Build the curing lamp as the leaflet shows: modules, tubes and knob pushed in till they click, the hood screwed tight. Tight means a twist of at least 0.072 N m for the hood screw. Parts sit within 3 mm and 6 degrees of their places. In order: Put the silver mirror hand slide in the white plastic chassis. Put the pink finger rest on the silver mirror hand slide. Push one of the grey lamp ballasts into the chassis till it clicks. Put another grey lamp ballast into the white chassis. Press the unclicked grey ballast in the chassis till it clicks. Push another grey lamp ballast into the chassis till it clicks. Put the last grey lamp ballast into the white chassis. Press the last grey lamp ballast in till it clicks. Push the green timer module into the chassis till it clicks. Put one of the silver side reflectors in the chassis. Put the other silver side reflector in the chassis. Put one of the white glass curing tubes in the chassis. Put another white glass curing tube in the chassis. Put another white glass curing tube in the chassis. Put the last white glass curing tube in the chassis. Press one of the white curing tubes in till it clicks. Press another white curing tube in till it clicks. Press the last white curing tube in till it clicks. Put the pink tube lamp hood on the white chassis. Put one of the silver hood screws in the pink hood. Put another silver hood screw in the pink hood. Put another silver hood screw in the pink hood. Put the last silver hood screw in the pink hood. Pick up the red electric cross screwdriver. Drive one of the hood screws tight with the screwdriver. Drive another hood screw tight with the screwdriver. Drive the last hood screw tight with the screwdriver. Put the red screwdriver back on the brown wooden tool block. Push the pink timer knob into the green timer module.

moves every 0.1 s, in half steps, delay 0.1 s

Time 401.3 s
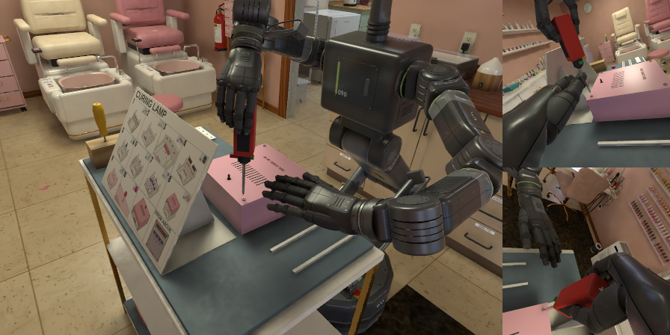C532 R500570405494600499490498400036t519522624i520573626m504573626r488562620l472567609e509545504 L533609378481585549580542457030t555396574i527356597m504346602r482355598l460378585e617585392

R492486519500510500500
R479478536498524500500
R463482557498540500500
R454492570498552500500e463474557
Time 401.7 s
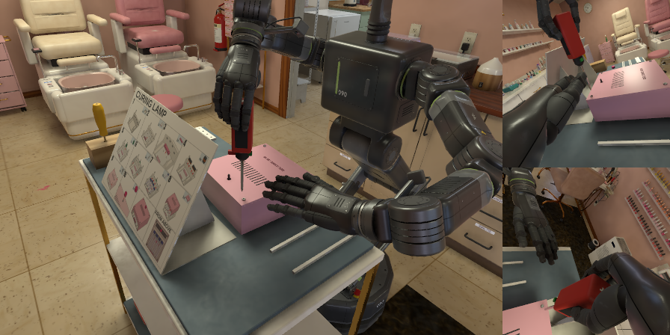C532 R497568409494600499479498402036t516522624i522572626m504573626r487563621l472567609e504542511 L533609378481585549580543457030t555396574i527356597m504346602r482355598l460378585e617585392

R447496576500558498500e471472558
R447498578500558498500e475476554
R449498578500558498500e480480548
R449498576500558500500e486480543
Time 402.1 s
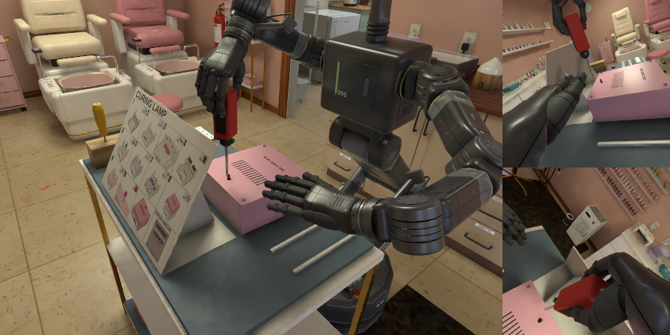C532 R488568422494600501447498416036t516522624i522572626m504573626r487563621l472567609e499538520 L533609378481585549580542457030t555396574i527356597m504346602r482355598l460378585e617585392

R449498576500558500500
R452498572500554500500
R459496561500546500500
R470496548500536500500
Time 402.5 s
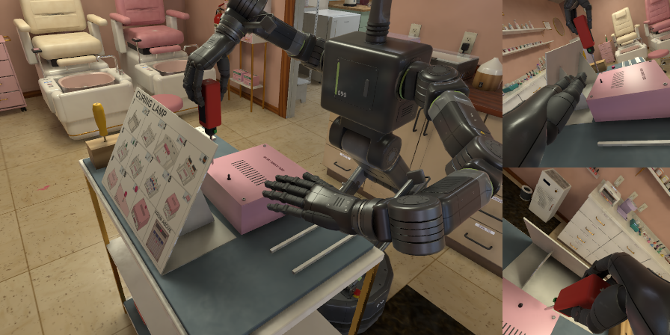C532 R477569437495600502417497444036t516522624i522572626m504573626r487564621l472567609e496535529 L533609378481585549580542457030t555396574i527356597m504346602r482355598l460378585e617585392

R484496529500520500500t498540484i498476493r501494498
hold
hold
R502496502
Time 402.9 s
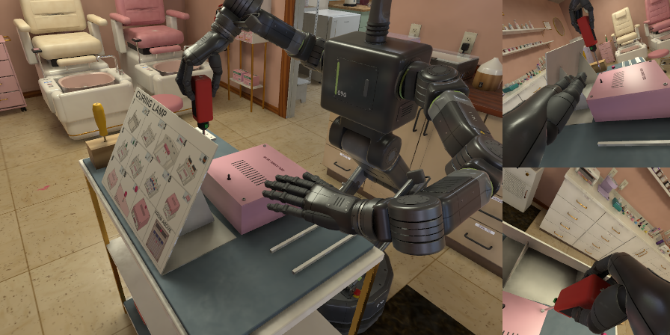C532 R473569443496600503409497458036t515522624i520572626m504573626r487564621l472567609e495534532 L533609378481585549580542457030t555396574i527356597m504346602r482355598l460378585e617585392

hold
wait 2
R502496502
hold
hold
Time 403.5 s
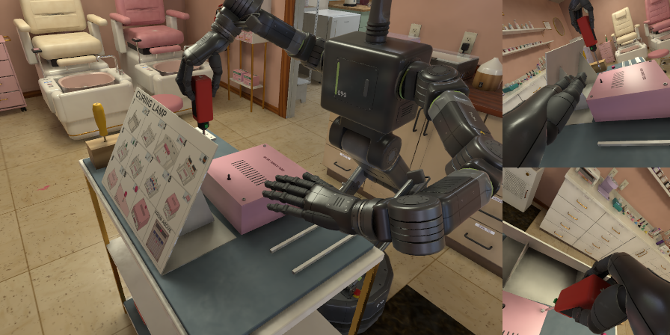C532 R473569443496600503409497458036t514522624i520572626m504573626r487564621l472567609e495534532 L533609378481585549580542457030t555396574i527356597m504346602r482355598l460378585e617585392

hold
R500502502500500498500
R500506500
R500506500
R500504502
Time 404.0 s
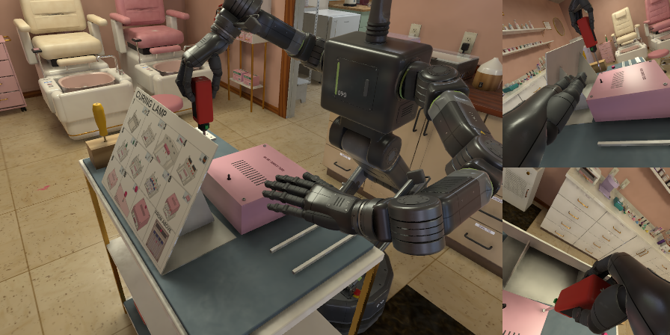C532 R473570443497600503409498458036t514522624i520572626m504573626r487564621l472567609e495535531 L533609378481585549580542457030t555396574i527356597m504346602r482355598l460378585e617585392

R502502504
R502502504
R500502504
R500504504
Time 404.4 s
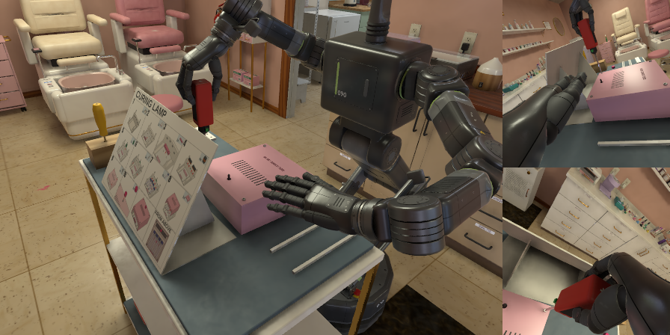C532 R473571443497600503409498458036t514522624i520572626m504573626r487564621l472567609e495535531 L533609378481585549580542457030t555396574i527356597m504346602r482355598l460378585e617585392

R500504504
R502506504e500500496
Re502496496
hold
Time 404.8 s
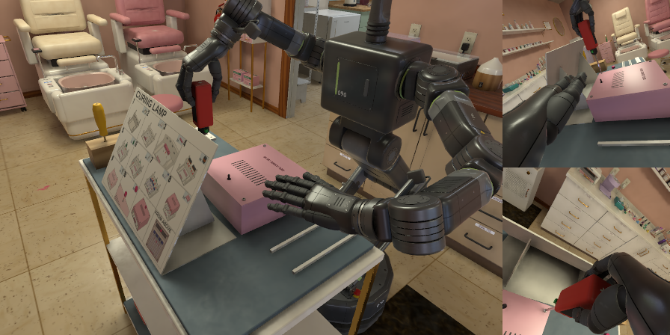C532 R473572443496600503409498458036t514522624i520572626m504573626r487564621l472567609e494536531 L533608378481585549580542457030t555396574i527356597m504346602r482355598l460378585e617585392

hold
hold
hold
hold
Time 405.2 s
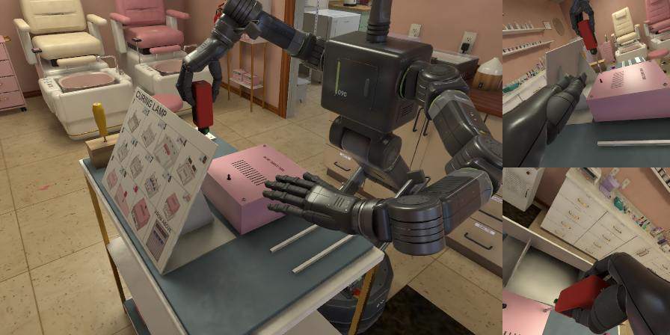C532 R473572443496600503409498458036t514521624i520571626m504573626r487564621l472567609e495535531 L533609378481585549580542457030t555396574i527356597m504346602r482355598l460378585e617585392

Rt502540484i500477493
hold
hold
hold
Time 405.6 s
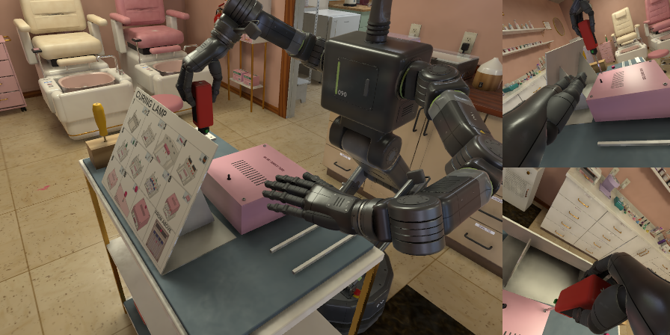C532 R473572443496600503409498458036t514521624i521571626m504573626r487564621l472567609e495535531 L533609378481585549580542457030t555396574i527356597m504346602r482355598l460378585e617585392

hold
hold
R502508502
R502510504
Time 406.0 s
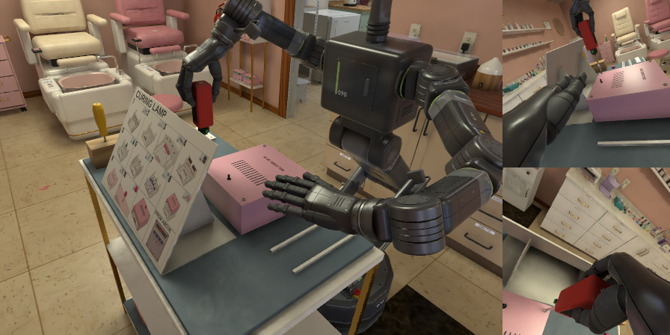C532 R473572443496600503409498458036t514521624i522571626m504573626r487564621l472567609e495535531 L533609378481585549580542457030t555396574i527356597m504346602r482355598l460378585e617585392

R502510504
R500512504t503540484m500484495
hold
hold
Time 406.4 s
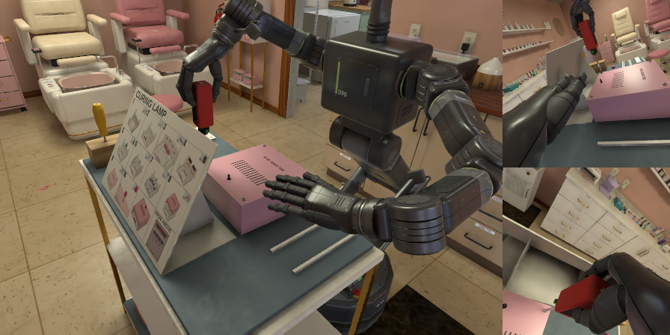C532 R473573443496600502409497458036t514521624i522571626m504573626r487564621l472567609e494535532 L533608378481585549580542457030t555396574i527356597m504346602r482355598l460378585e617585392

R500514502
hold
hold
hold
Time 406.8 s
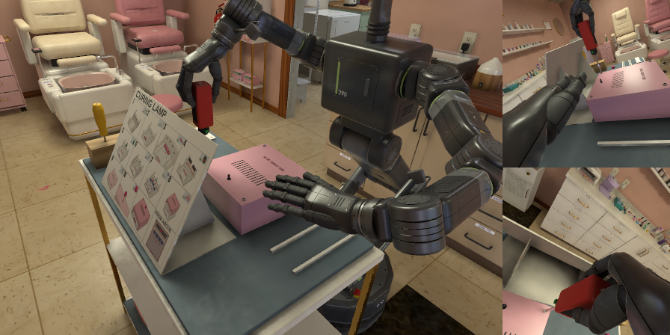C532 R473573443496600502409497458036t514521624i521571626m504573626r487564620l472567609e494535531 L533609378481585549580542457030t555396574i527356597m504346602r482355598l460378585e617585392

hold
Rt504541484
hold
hold
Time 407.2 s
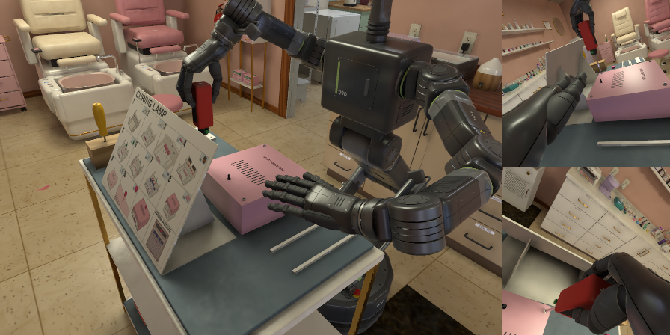C532 R473573443496600502409498458036t514521624i521571626m504573626r487564620l472567609e494535531 L533609378481585549580542457030t555396574i527356597m504346602r482355598l460378585e617585392

R502512504
R502514504
hold
R500512504
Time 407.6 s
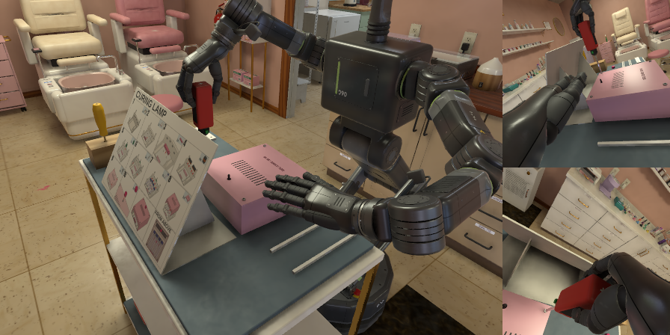C532 R473573443496600502409498458036t515521624i521571626m504573626r487563620l472567609e494535531 L533608378481585549580542457030t555396574i527356597m504346602r482355598l460378585e617585392

hold
hold
R500512504
hold
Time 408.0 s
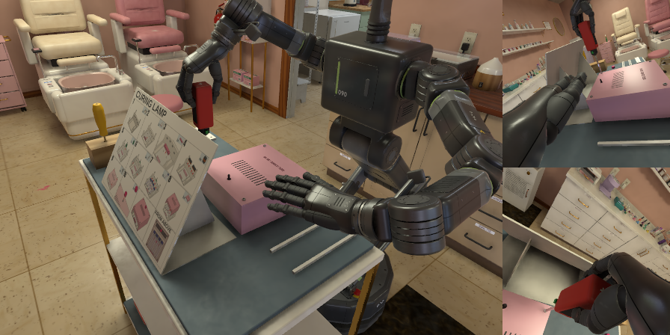C532 R473573443496600502409498458036t515521624i521571626m504573626r487563620l472567609e494535531 L533609378481585549580542457030t555396574i527356597m504346602r482355598l460378585e617585392

R502514504
hold
R500512502
hold
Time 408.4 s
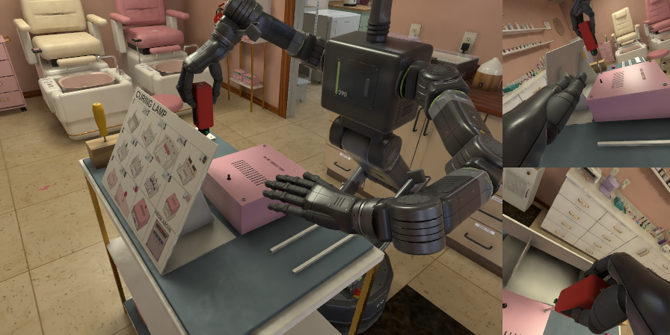C532 R473573443496600502409497458036t515521624i521571626m504573626r487563620l472567609e494535532 L533608378481585549580542457030t555396574i527356597m504346602r482355598l460378585e617585392

hold
R502514504
hold
hold
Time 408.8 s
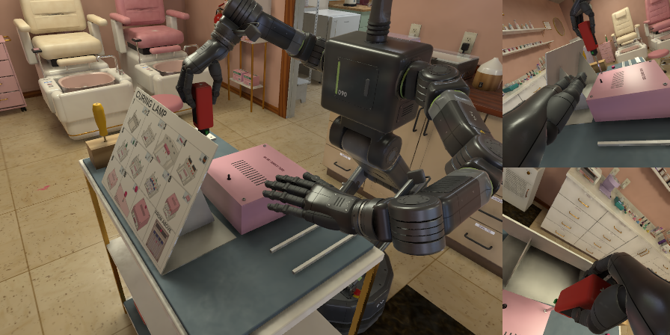C532 R473573443496600502409498458036t515521624i521571626m504573626r487563620l472567609e494536532 L533608378481585549580542457030t555396574i527356597m504346602r482355598l460378585e617585392

hold
hold
hold
hold
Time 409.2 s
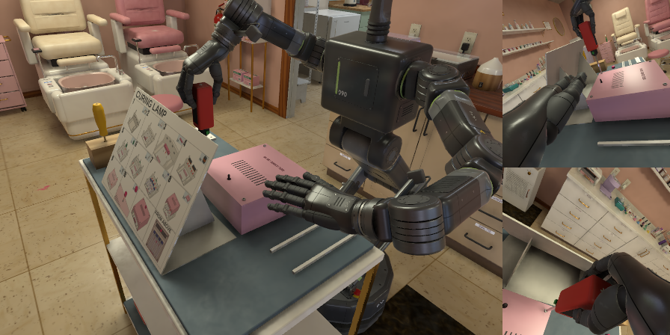C532 R473574443496600502410497457036t512521624i522570626m504573626r487564621l472567609e494536532 L533608378481585549580542457030t555396574i527356597m504346602r482355598l460378585e617585392

Rt510541484i498479493
R498512506
R498512506502504498500t515542484i498482494m499483494
Rt517543484
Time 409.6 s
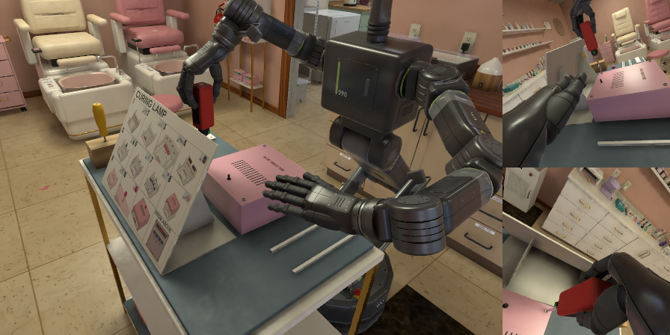C532 R473574442496600502410497456036t506520623i522567625m505574625r487565621l472567609e494536532 L533608378481585549580543457030t555396574i527356597m504346602r482355598l460378585e617585392

R497512508
R495514508t520544483
hold
Rt522544483
